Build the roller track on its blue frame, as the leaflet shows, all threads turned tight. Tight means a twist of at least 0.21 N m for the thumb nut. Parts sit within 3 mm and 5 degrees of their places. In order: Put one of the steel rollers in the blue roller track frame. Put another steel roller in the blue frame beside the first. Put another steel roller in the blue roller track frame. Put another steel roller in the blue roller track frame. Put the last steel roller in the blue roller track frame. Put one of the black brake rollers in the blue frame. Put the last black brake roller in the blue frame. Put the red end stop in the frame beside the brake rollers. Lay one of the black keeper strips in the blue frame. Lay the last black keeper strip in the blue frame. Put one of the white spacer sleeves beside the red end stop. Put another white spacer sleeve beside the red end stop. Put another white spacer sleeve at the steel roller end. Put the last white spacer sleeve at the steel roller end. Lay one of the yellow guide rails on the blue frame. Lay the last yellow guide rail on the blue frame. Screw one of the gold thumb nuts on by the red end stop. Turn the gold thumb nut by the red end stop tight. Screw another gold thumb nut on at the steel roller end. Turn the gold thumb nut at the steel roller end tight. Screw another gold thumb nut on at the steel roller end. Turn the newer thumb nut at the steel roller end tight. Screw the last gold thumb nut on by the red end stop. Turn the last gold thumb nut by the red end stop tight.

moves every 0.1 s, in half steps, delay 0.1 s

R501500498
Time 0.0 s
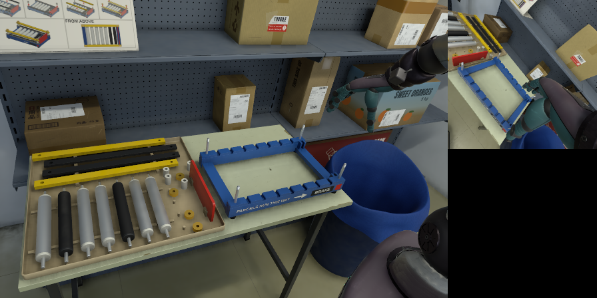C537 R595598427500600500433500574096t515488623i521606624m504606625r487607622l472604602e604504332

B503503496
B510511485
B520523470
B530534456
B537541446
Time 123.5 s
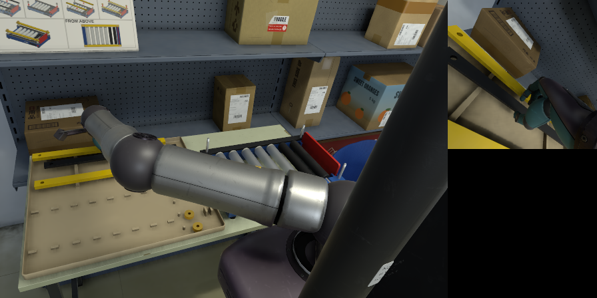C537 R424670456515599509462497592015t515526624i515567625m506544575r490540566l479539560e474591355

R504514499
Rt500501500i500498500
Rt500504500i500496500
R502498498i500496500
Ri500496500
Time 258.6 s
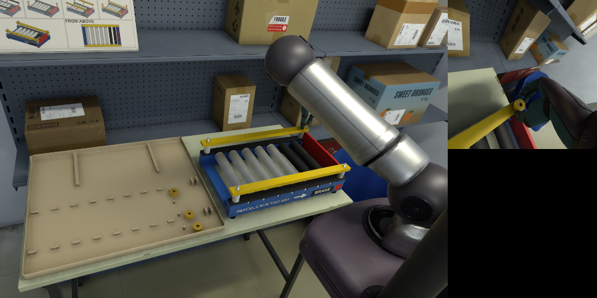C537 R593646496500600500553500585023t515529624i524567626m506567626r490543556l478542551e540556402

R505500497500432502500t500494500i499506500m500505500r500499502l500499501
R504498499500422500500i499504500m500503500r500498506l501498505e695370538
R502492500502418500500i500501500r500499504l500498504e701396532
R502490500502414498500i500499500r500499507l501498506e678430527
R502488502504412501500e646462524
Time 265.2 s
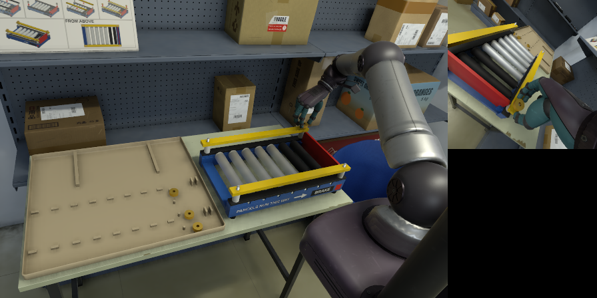C537 R593646497499600501417500444028t515525625i524568626m506568625r490541566l479539559e602564434

R501500496498462500500t500505500m501500500
R503500496498518500500t500504500
R503500496498572498500t500500499i499497499m500499499e511436483
R503500494500612500500t501504499i499494499m500495499r500500499
R503498494500634500500t501508498i499493499m499492498r500500497l500500497
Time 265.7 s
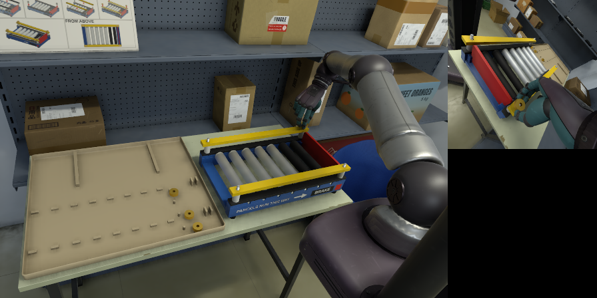C537 R593646497500600500428500430023t515529625i524567626m507567626r490541566l479539559e601569435

R503498496500642500500t501511497i499493498e502374446
R503498496500646500500t501512497i499493498r500500497l501500497
R503498496500646500500t501510497i499495498m500494498r500500497l501501498
R503496496500646500500t500509498m500495498l501501498e467400434
R503498496500644500500r500500497l500500498
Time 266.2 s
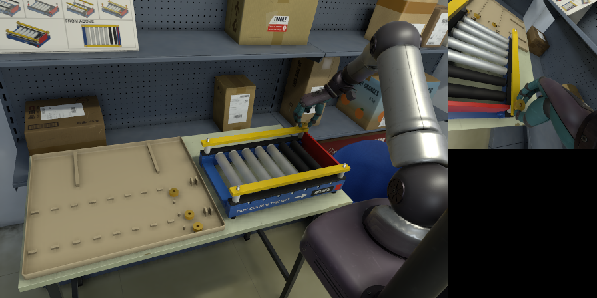C537 R593646496500600500401500514020t515530624i524564625m506565625r490541562l479540556e602546426

R503498496500644500500t500510497l500500498
R503498494500644498500i499496499r500501497l500500498e434436441
R503498494500644498500t501513496i499495499m500495498l500501498
R503498494500630498500t501514496m500494498r500501498l500501498
R503498494500612498500t502514496i499494499m500493498r500501498
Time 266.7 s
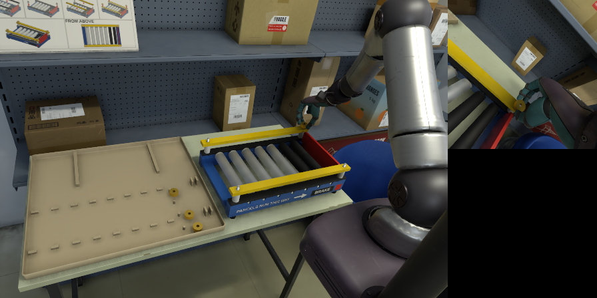C537 R593646496499600499454501589020t514530624i524564625m506565625r490541558l479540553e592532414

R503500494500596498500i499493498l500501499
R501502496500588498500
R500502498500586498500
R500500498501584496500
R498498498501578496500
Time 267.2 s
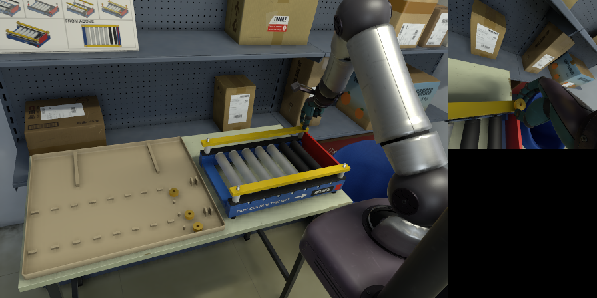C537 R593647496498600499521501598019t516531624i524565625m506566626r490542556l478542551e566535408

R498496498501558496500e357630466
hold
Rt500512497m500491497r499501499
R502498498498504498500
hold
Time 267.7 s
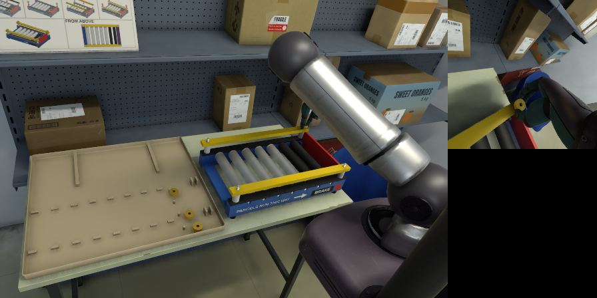C537 R593646496499600500554500584020t515531624i524565625m506566626r490542556l478542551e541555402

hold
hold
Rt500509498i499495499m499494498
R500498498498492500500t500502499i500498499m500498499
R502500498498470500500t500499500i500501500m500501500
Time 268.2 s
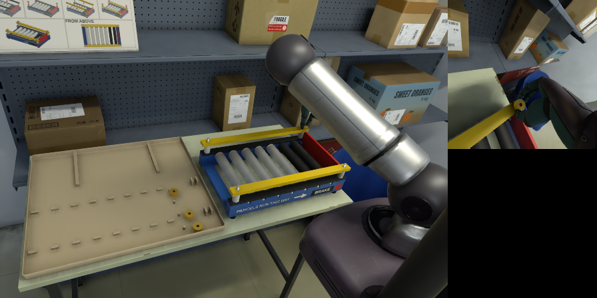C537 R593646496500600500555500584020t515531624i524565625m507566626r489543556l478542551e540556402

R503502496498446500500t500497500i500503500m500503500
R505500497500428500500t500494500i500505500m500505500r500500501
R504498499500420500500t500492500i499506500m500506500r500499502l500499501e710368540
R502492500502416500500t500495500m500503499r500498506l501498505e721394533
R500490502502412500500i499501500r500499504l500498504e698432526
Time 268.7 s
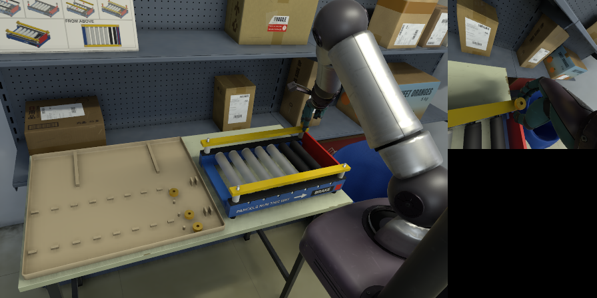C537 R593647495499600498521502598033t515524624i524572626m507571626r490542557l478541552e561538408

R499488504504408501500l501498506e662464523
R501490504504390501500m500499500r501498503e629494528
R501492504504372501500i500499500r501498504l501500504
R504496503502356502500l501500502
R504500501502350502500r500500502l500500501
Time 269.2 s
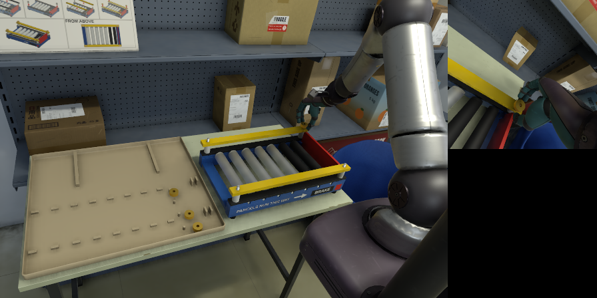C537 R593646496501600500454501589034t515522624i524572625m507571625r491539564l479539559e592530413

R505502497500346502500e559582566
R505502495500346502500r499501501
R505502493498344500500
R505502493498346500500r500501501
R507504495496346497500
